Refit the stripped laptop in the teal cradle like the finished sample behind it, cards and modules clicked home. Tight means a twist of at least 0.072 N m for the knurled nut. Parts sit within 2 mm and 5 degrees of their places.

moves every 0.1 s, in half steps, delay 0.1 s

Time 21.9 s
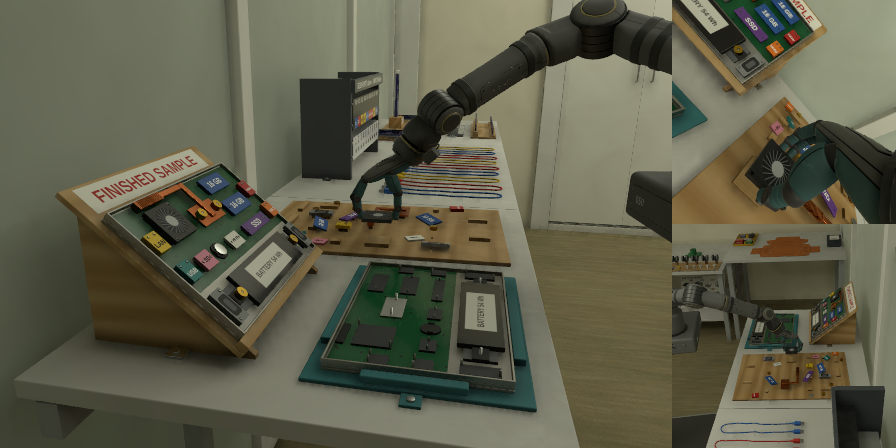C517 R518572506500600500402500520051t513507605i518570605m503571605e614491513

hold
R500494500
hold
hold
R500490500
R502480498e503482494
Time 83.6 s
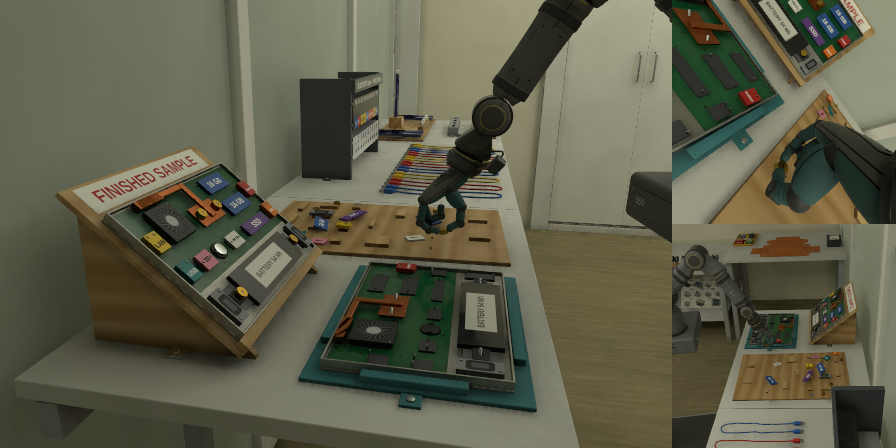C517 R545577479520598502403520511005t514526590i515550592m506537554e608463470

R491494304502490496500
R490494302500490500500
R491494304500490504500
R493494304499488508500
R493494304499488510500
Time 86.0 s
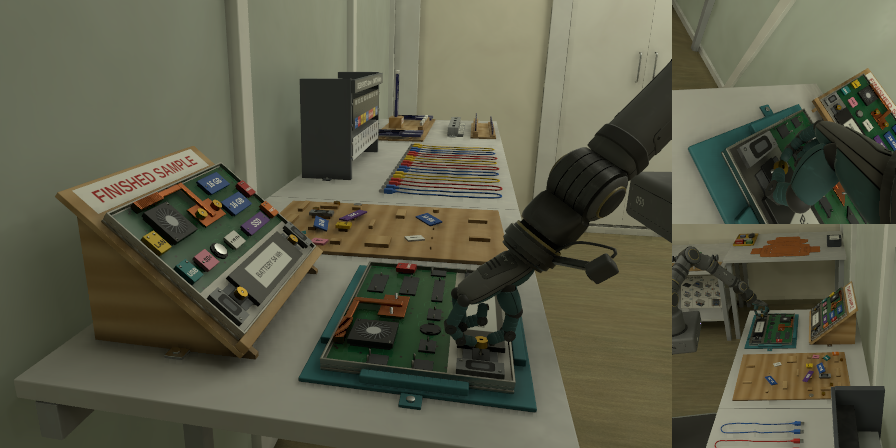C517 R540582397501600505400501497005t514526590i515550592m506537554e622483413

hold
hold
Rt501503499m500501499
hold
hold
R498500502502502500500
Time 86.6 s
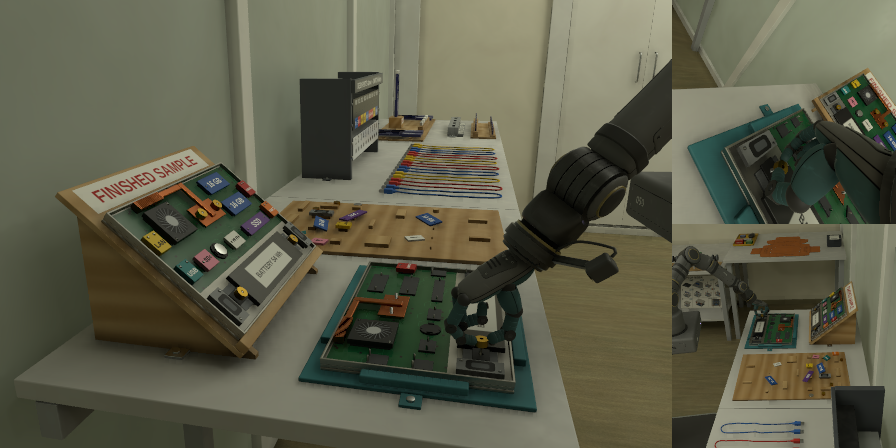C517 R540582398501600505400501497006t515525590i515550592m506538553e622482414

R498502502502502502500
R498504502504502502500
R500508502
R500510502
R498512502
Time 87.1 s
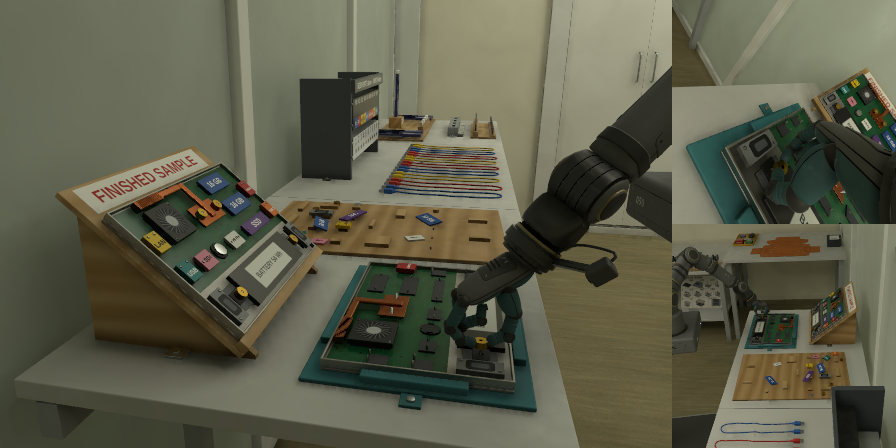C517 R540583398501600507400501498006t515525590i515550592m506538553e623484412

R498512502
R498512502
R500510502
R500498502t500504498
Rt500505498i500495498
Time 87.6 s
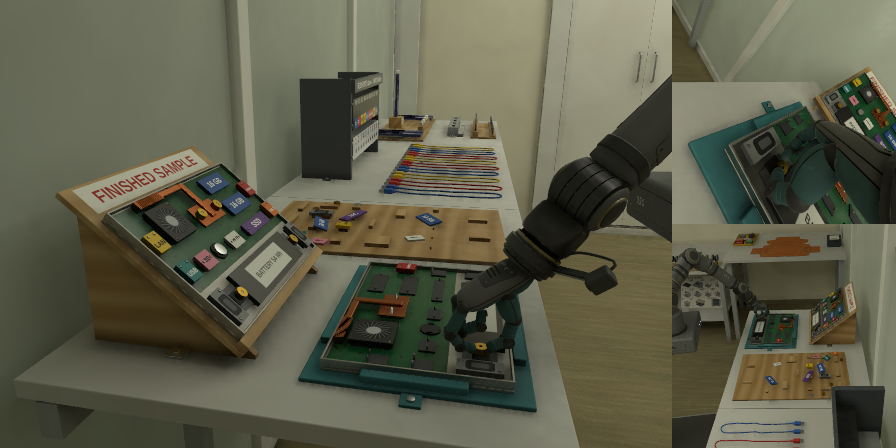C517 R540584398501600507400501498006t515525590i516549591m506538553e623486412

hold
R498498502i501495498
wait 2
Rt500504498i500496498
Rt500501499i500499499
Rt500499500i500501500
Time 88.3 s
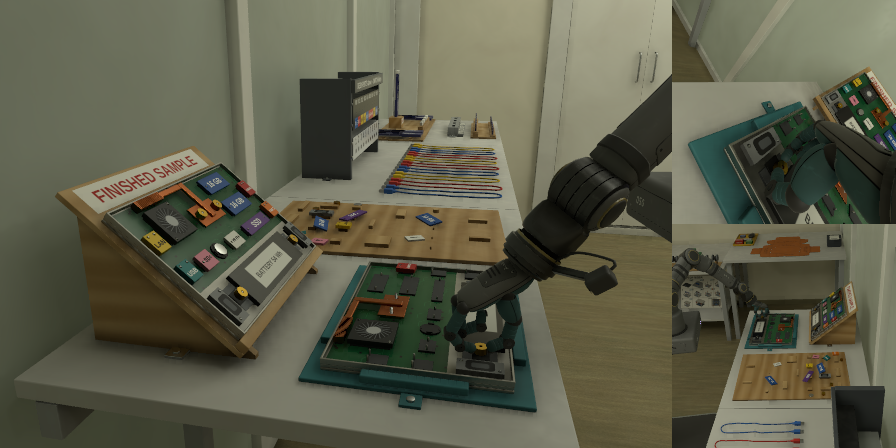C517 R540584398501600507400501498006t515525590i515550592m506538553e623485412

Rt500498500i500502500
Rt500497500i500502500
Rt500497500i500503500
Rt499497500
Rt499499500i499504500m500499503
Rt499501500m500500505
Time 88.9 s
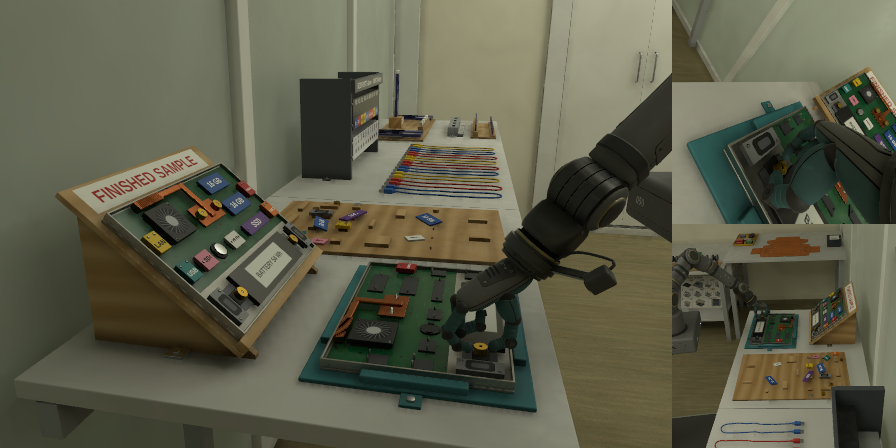C517 R540584398501600507400501498012t515521590i515553592m506538553e623485412

R500498502498506500500t500502500m500500505
R500498502496516500500m500500505
R500498502492528503500m500499504
R502498502490536503500
R502498502490536503500m500500502
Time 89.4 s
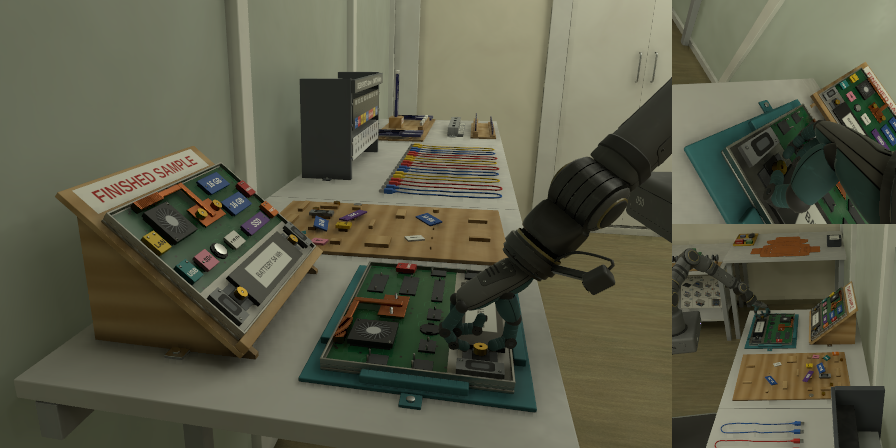C517 R540584398501600505400500506011t515523590i514556592m506536561e625487410

R502498502490532503500
R500500502494522501500
hold
hold
hold
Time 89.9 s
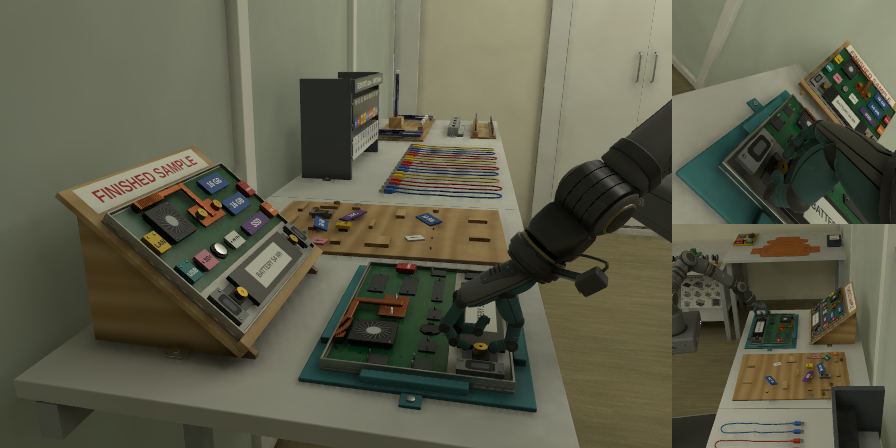C517 R540584398500600500403500523011t515523590i514556592m506537562e627490408

R500498502
hold
Rt500503500i500497500
Rt500505500i501495500
Ri501495500
Ri501495500
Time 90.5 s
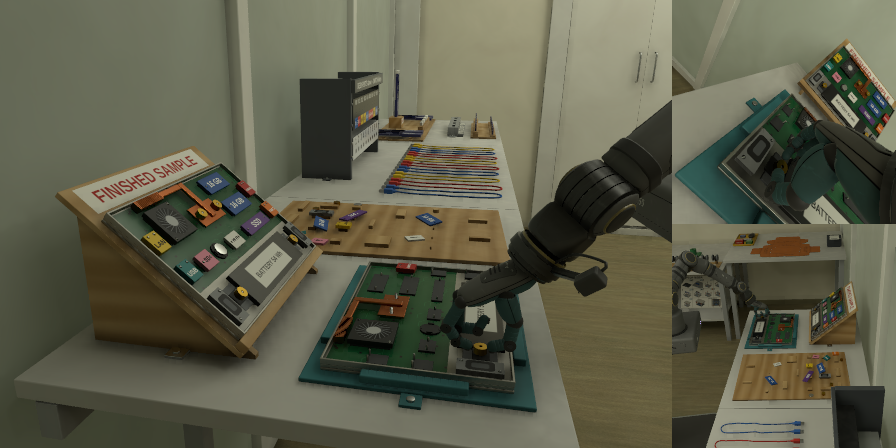C517 R540584398500600500403500523006t515526591i515552592m506537562e627490408

Rt500497500i500495500
Rt500499499i500499499
Rt500503498i500497497m500500498
Rt500506497i501495496m500500497
hold
Rt501506498i501493498m500500497
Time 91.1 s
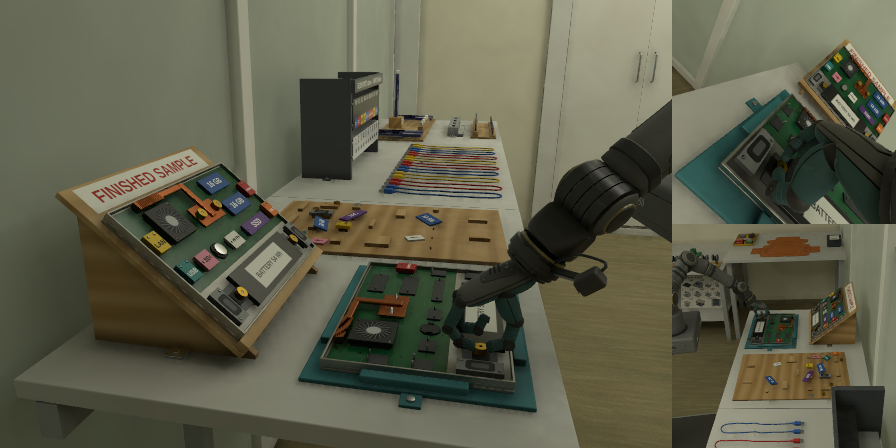C517 R540584398500600500403500523005t515526590i515550591m506537560e627490408

hold
Ri501493497m500500497
hold
hold
Rm500500498
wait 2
Rm500501498
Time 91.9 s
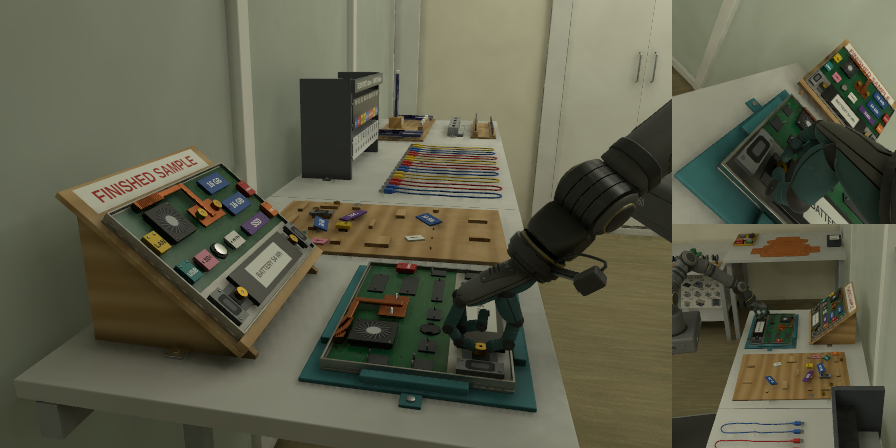C517 R540584398500600500403500523005t515526590i515549592m506537554e627490408

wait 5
Rt501504498i501497498m500500501
Rt500498500i500504500m500500502
Rt499497500i501505500
Rt496498500i504503500m500500502
Rt492500500i507500500m500500502
Rt491502500i508497500
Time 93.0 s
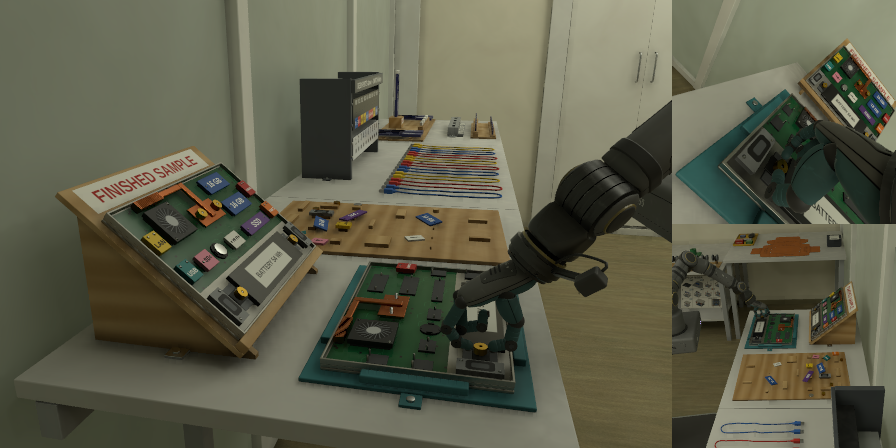C517 R540584398500600500403500523009t512524590i518553591m506538555e627490408

Ri505496500m500500502
Rt499505499i501494499
Rt504508499i496492498
Rt506510498i494491497
Rt507507498m500500501
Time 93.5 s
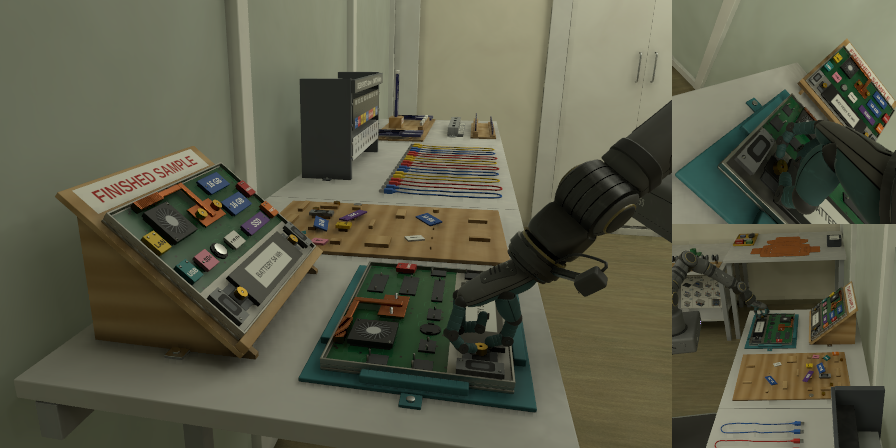C517 R540584398500600500403500523001t506529590i522546591m506538558e627490408

hold
Rt507507497i498494496
Rt507507496
Ri497493495
Rt507507496
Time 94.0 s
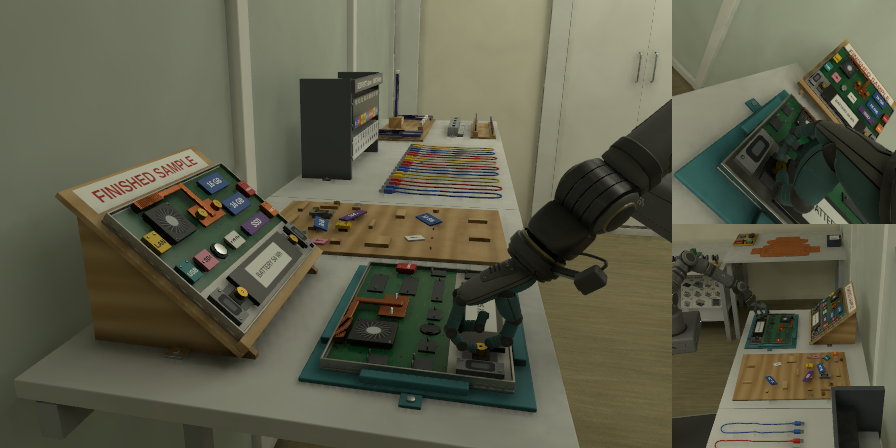C517 R540584398500600500403500523003t510527591i520548592m506538559e627490408

Rt506508496
Rt506508496i499492496
hold
Rt503499499i499501499
Rt502498499i499504499
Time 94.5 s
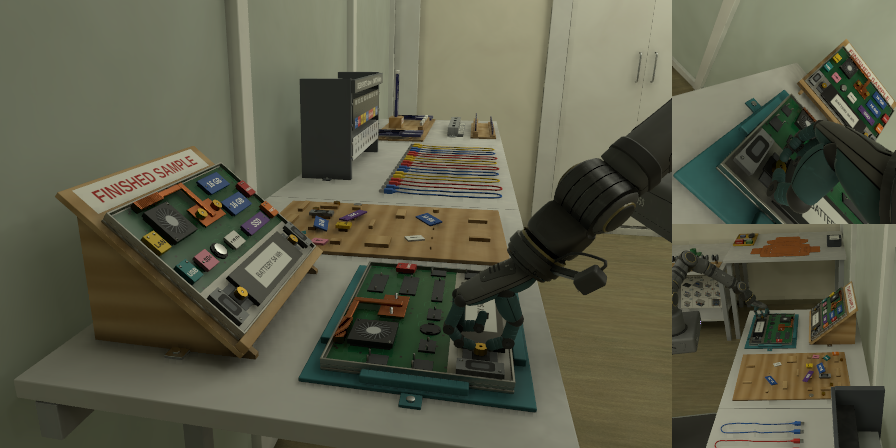C517 R540584398500600500403500523005t514526591i516549592m506538559e627490408

Rt501497499i499505499
Rt498498500i502503500
Rt493500500i506500500
Rt490501500i509497500
Rt490502500
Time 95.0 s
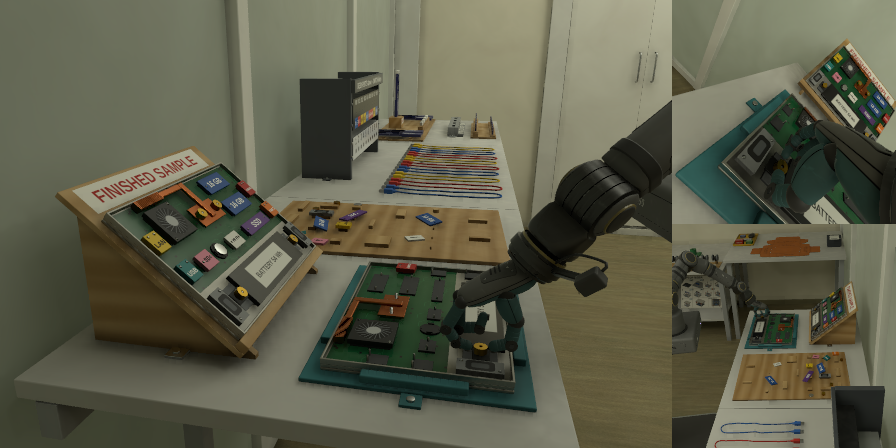C517 R540584398500600500403500523009t511524590i519553592m506538559e627490408

Rt496504500i503495500
Rt502507499i498493498
Rt506510498i495490497
Rt507507499i495492497
Rt507506498
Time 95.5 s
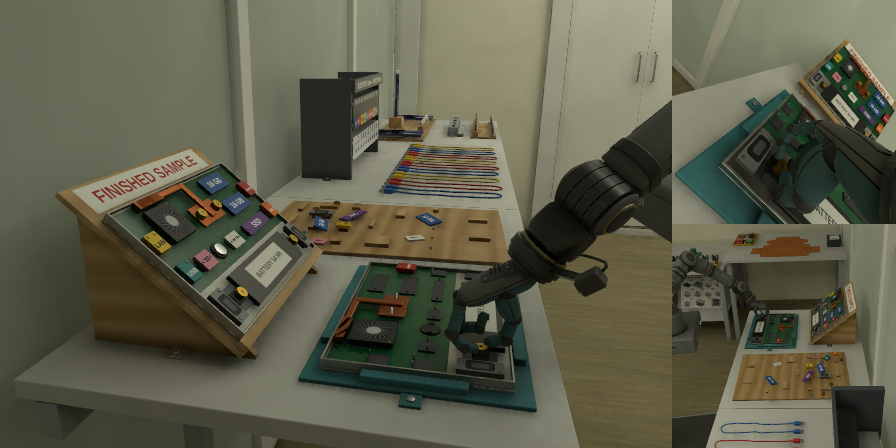C517 R540584398500600500403500523001t506529590i523546591m506538559e627490408

Ri496494496
Rt507507497
Rt507507496i496494495
Rt508507496
Ri496493495
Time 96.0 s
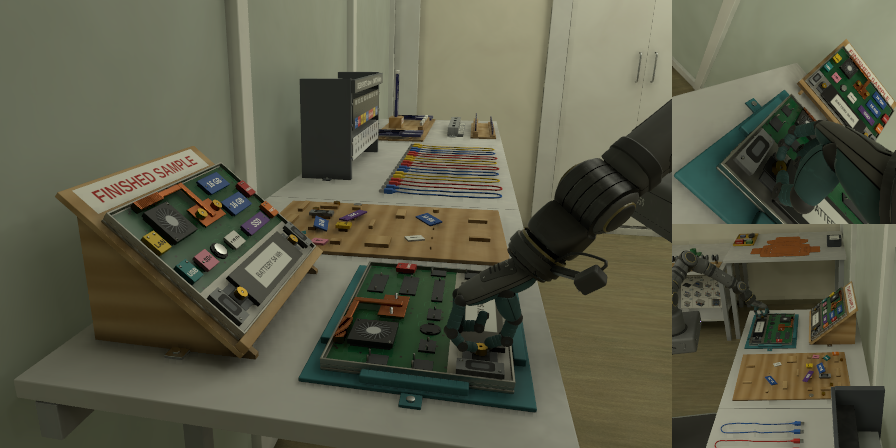C517 R540584398500600500403500523003t510527591i520548592m506538559e627490408

Rt507508496
hold
Rt501500500i500500499
Rt501499499i500502499
Rt501497500i500504500
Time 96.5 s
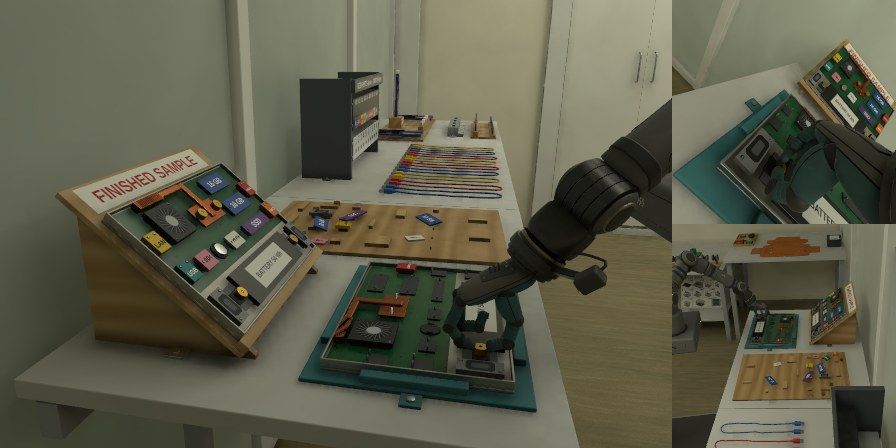C517 R540584398500600500403500523005t515526590i515550592m506538559e627490408

Rt499497500i501504500
Rt494498500i504502500
Rt491501500i508499499
Rt490502500i509497500
R498500502t494503500i505496500
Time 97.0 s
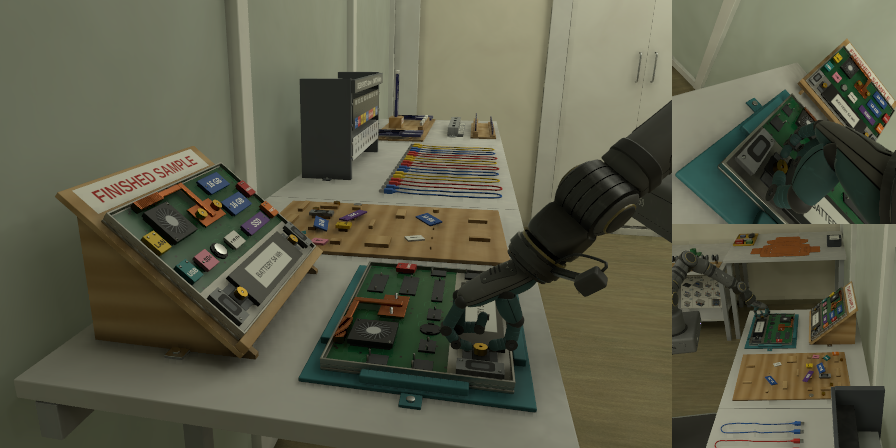C517 R540584398500600500403500523009t509524590i521553591m506538559e627490408

Rt500505500i500493499
Rt504509498i495491497
Rt506510497i494490496
Rt506507498i496494497
Rt507507498
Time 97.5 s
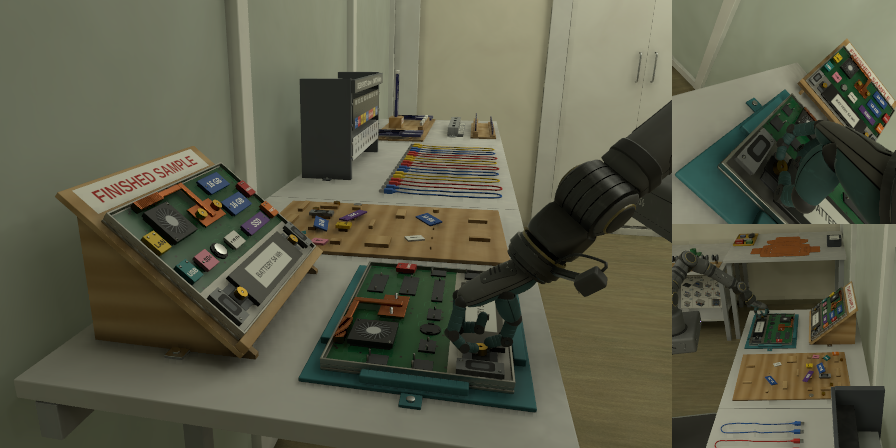C517 R540584398500600500403500523001t506528590i522546591m506538559e627490408

Ri497494496
Rt508507497i497494496
Ri496494496
Rt507508496
Rt506508495
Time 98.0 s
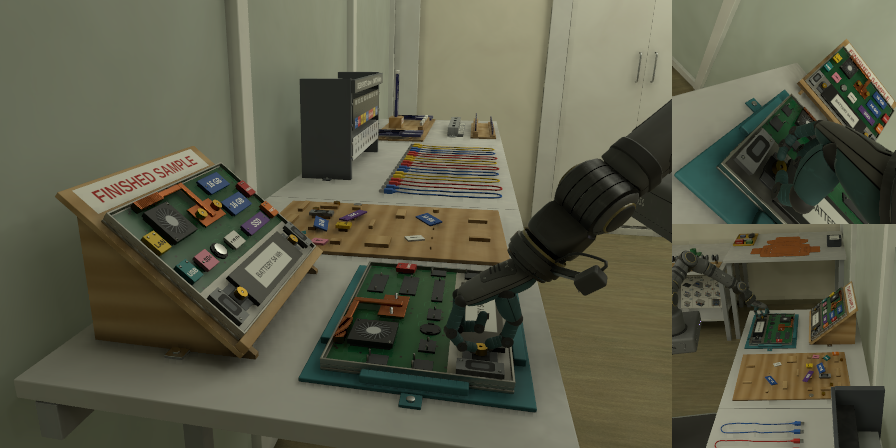C517 R540584398500600500403500523004t511527591i518548592m506538559e627490408

Rt505509495
Rt504509496
Rt502499499i499502499
Rt502498499i498505499
Rt501497500
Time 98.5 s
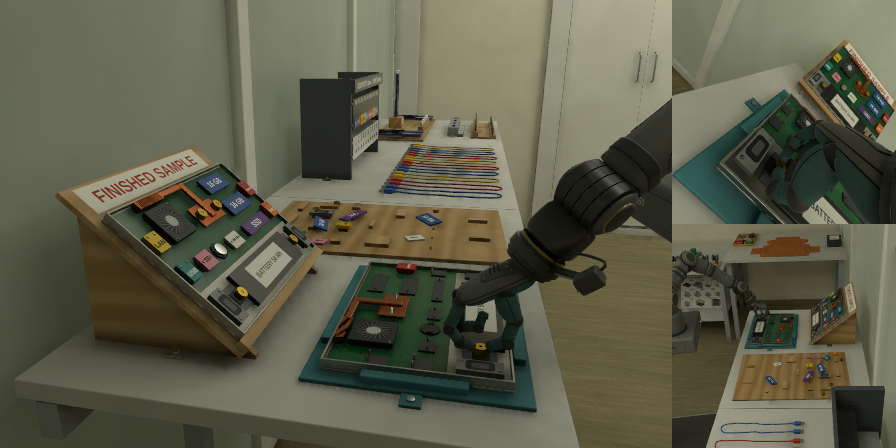C517 R540584398500600500403500523005t515526590i516550592m506538559e627490408

Rt497498500i502503500
Rt492500500i507500500
Rt489502500i509497500
Ri507496500
Rt497504500i502495500
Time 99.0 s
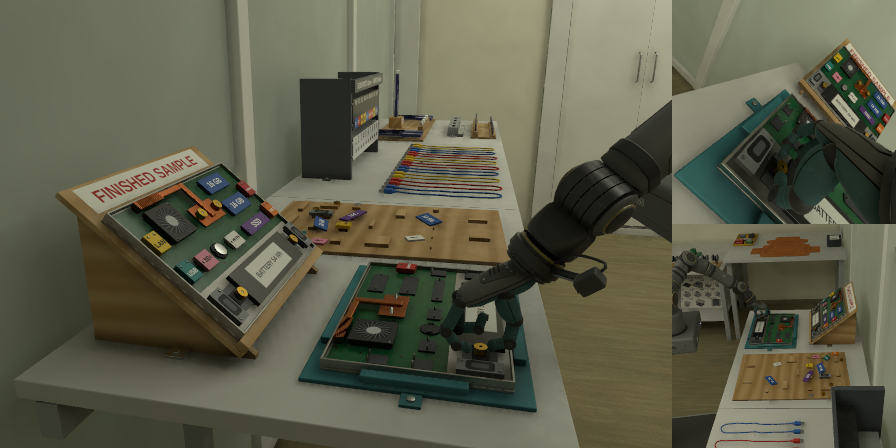C517 R540584398500600500403500523007t507525590i523552591m506538559e627490408

Rt503508499i497492498
Rt506510497i494490496
Rt507507498
Ri496494497
Rt508507497
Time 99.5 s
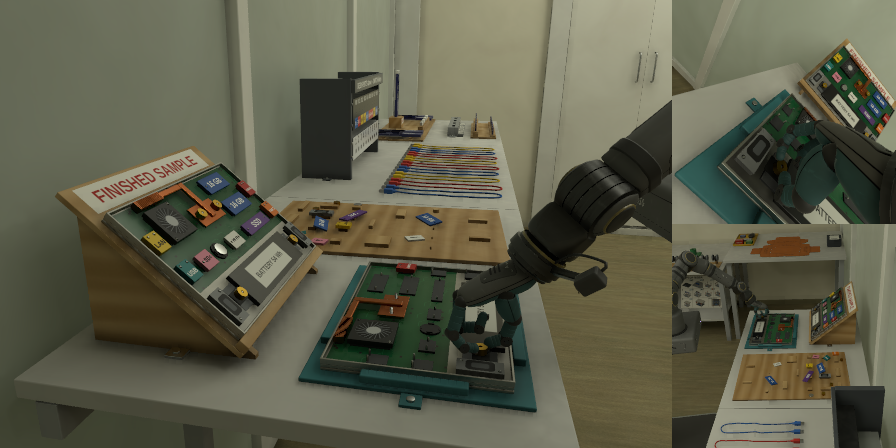C517 R540584398500600500403500523002t507528591i522546592m506538559e627490408

hold
Rt507508496i497494496
Rt507508495
Ri497494495
Rt506509495
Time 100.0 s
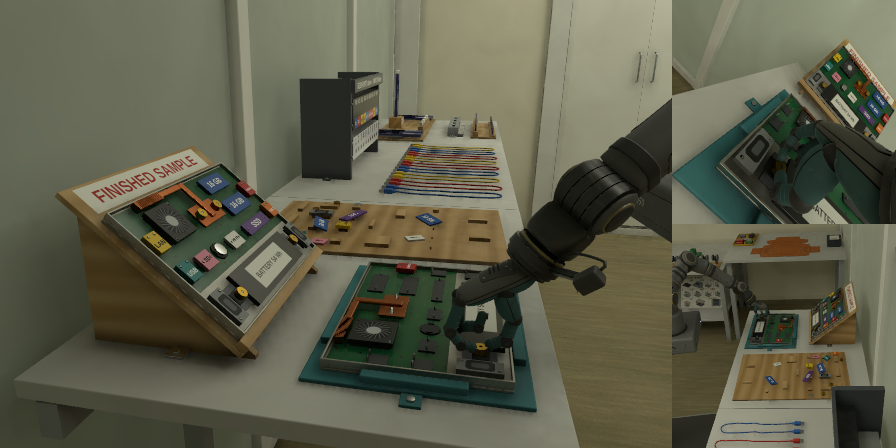C517 R540584398500600500403500523004t512526591i519548592m506538559e627490408

Rt505509496i498493496
Rt503499500i498501500
Rt503498500i499504500
Rt502497499i499505499
Rt498498500i501504500
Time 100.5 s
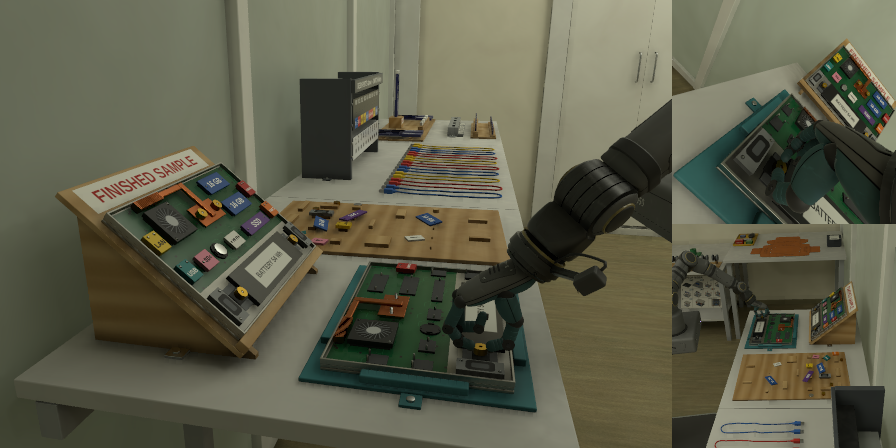C517 R540584398500600500403500523007t516525591i515551592m506538559e627490408

Rt494499500i505501500
Rt490501500i509498500
Rt490502500i508496500
Rt495503500i504495500
Rt501506499i499493498
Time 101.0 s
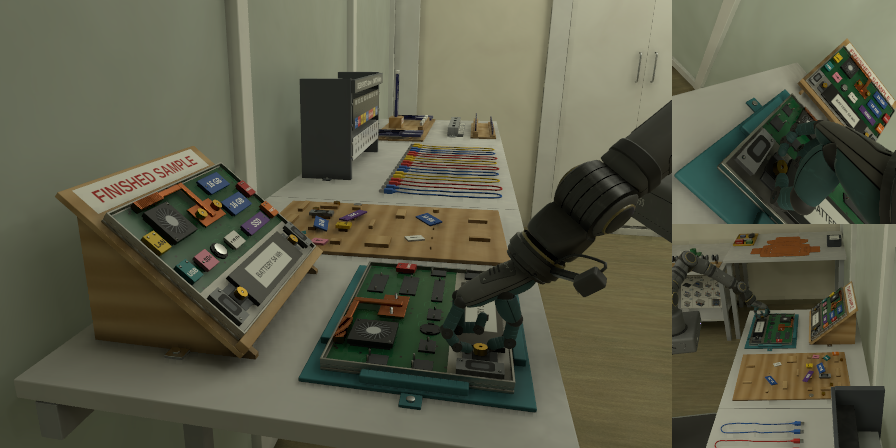C517 R540584398500600500403500523007t505525590i524551592m506538559e627490408

Rt506510498i496491497
Rt507510497i495491496
Rt507507498i496494497
hold
Rt508507496
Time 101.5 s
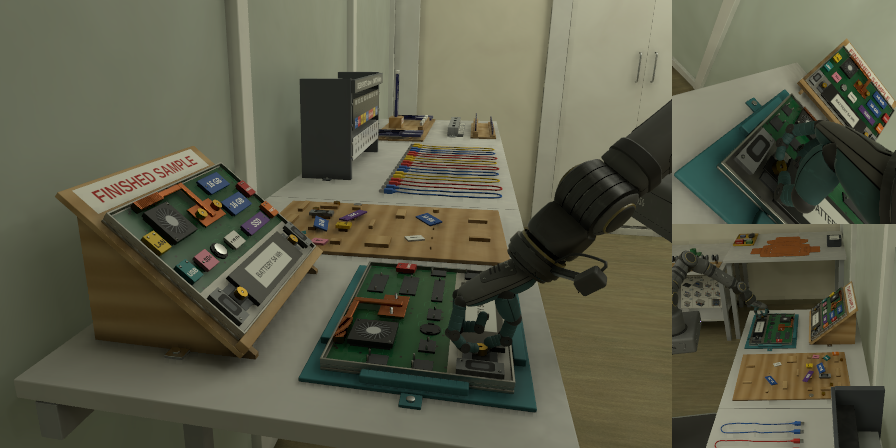C517 R540584398500600500403500523001t507528591i522546591m506538559e627490408

Ri496494496
Rt508508496
Ri496494496
Rt507508496
hold
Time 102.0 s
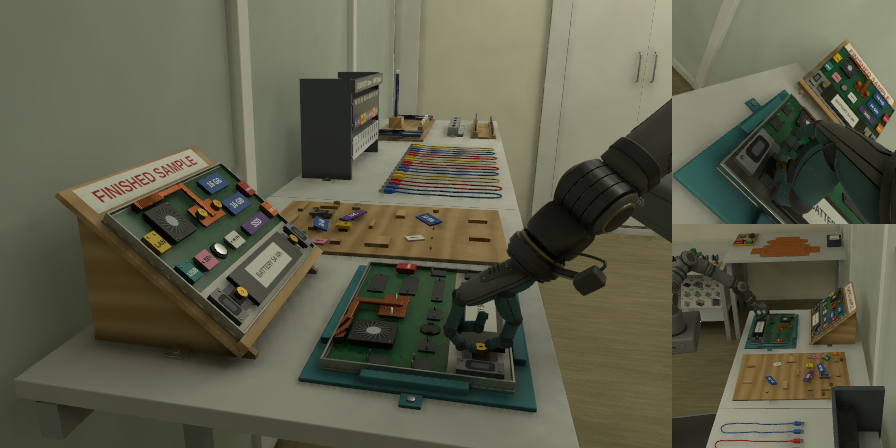C517 R540584398500600500403500523004t512526591i518548592m506538559e627490408

hold
Rt503499499i499503500
Rt502498499i498505500
Rt501498499i499505499
Rt496498500i503503500
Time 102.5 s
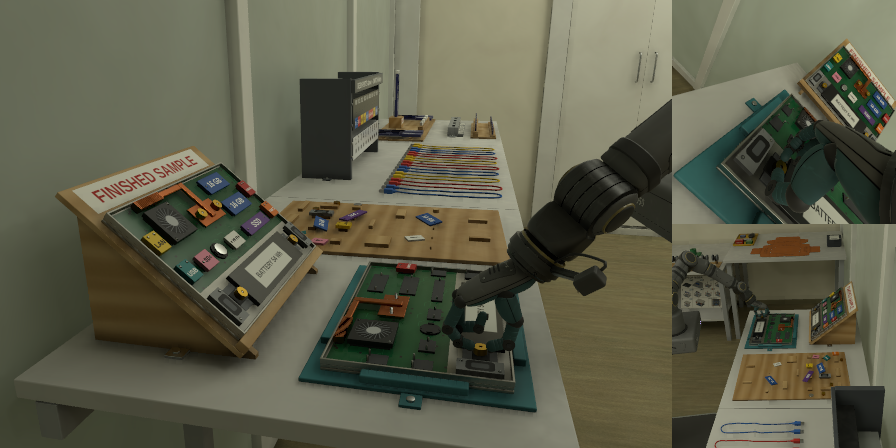C517 R540584398500600500403500523008t516525590i515552592m506538559e627490408

Rt492500500i508499500
Rt489502500i509497500
Ri506496500
Rt499505500i501494499
Rt504508498i496491497
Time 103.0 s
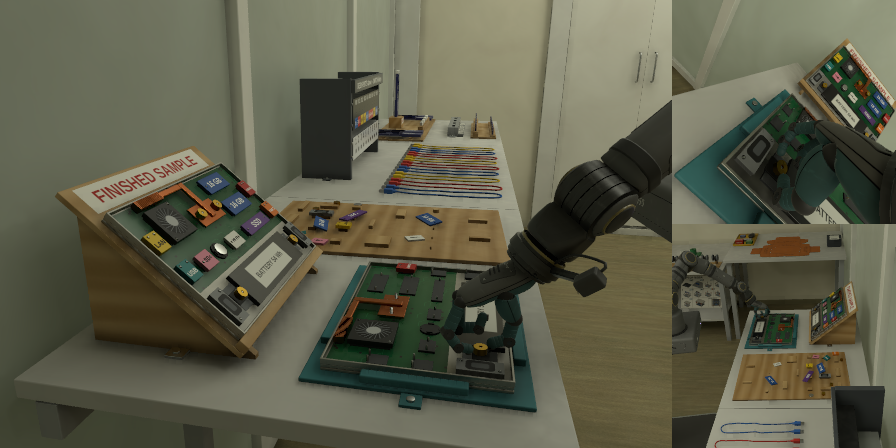C517 R540584398500600500403500523006t504525590i524550592m506538559e627490408

Rt507510497i495490496
Rt507507498i496494497
hold
Rt507507497
Rt507507496i496494496
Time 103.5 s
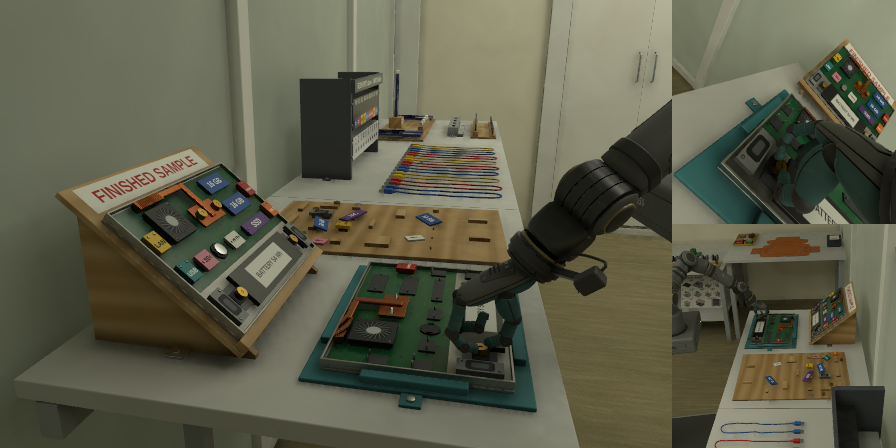C517 R540584398500600500403500523002t507528591i522546591m506538559e627490408

Rt508507496i496494496
Ri496494496
Rt507508496
Rt507509496i498493496
hold
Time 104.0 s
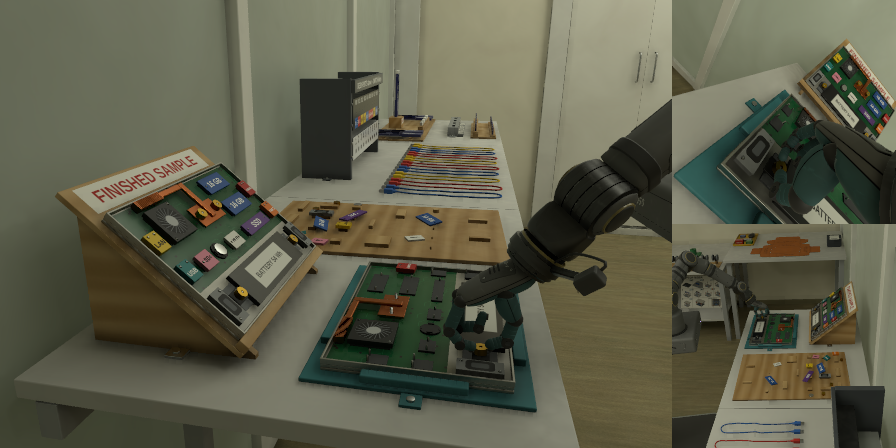C517 R540584398500600500403500523005t512526591i518549592m506538559e627490408

Rt503500499i498501499
Rt502498499i498504499
Rt501497499i498505499
Rt498498500i502503500
Rt493500500i506500500
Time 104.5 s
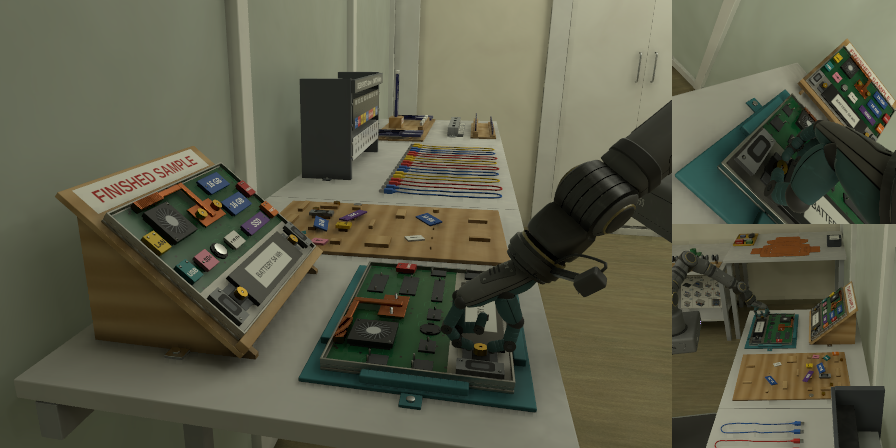C517 R540584398500600500403500523009t515524590i515553591m506538559e627490408

Rt490502500i509497500
Rt491502500i508497500
Rt496504500i503495500
Rt502507499i498493498
Rt506510498i494490497
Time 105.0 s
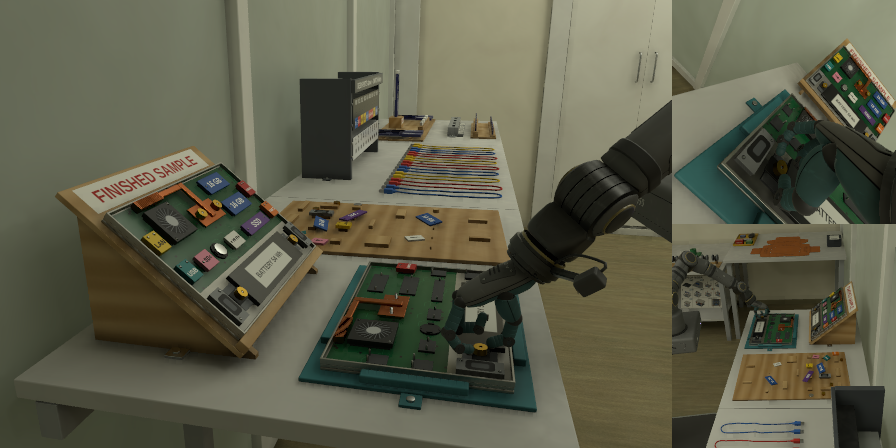C517 R540584398500600500403500523004t505527590i524549591m506538559e627490408

Rt507507498i495492497
hold
Rt507507497
Rt507507497i496494496
Rt508507496
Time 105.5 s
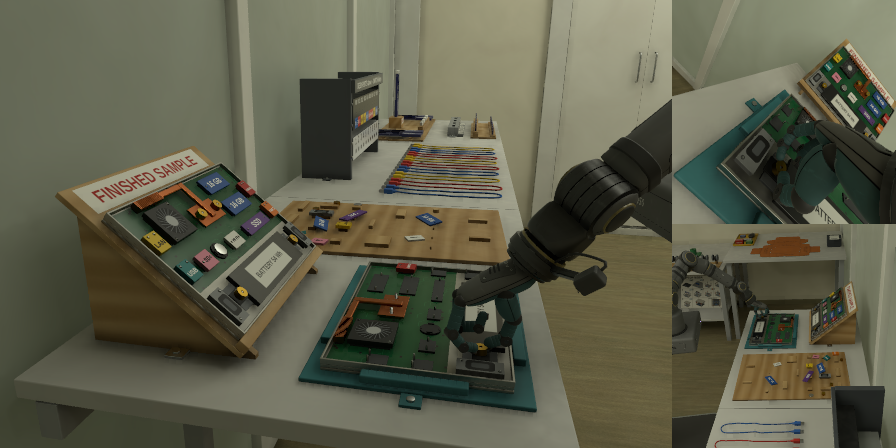C517 R540584398500600500403500523002t508528591i522546592m506538559e627490408

hold
Rt507508496i497493495
Rt507509496
hold
Rt502500499i500500499
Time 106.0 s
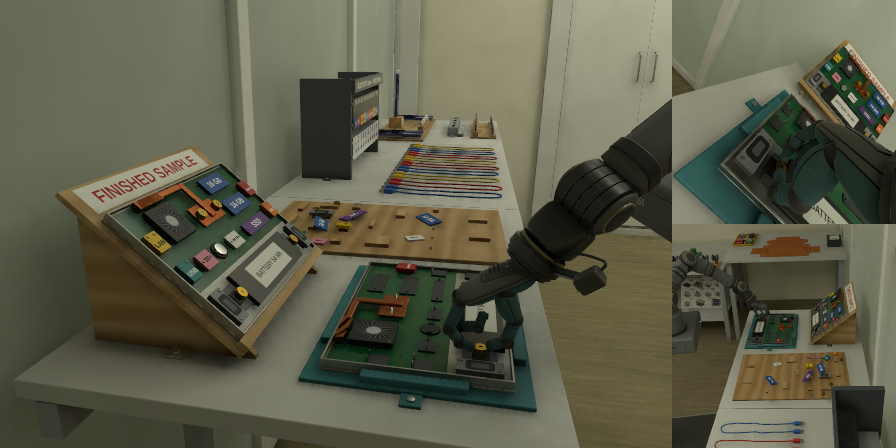C517 R540584398500600500403500523005t515526591i515549592m506538559e627490408

Rt501499499i500503499
Rt501497500i500505500
Rt499498500
Rt495499500i504502500
Rt491501500i508498500
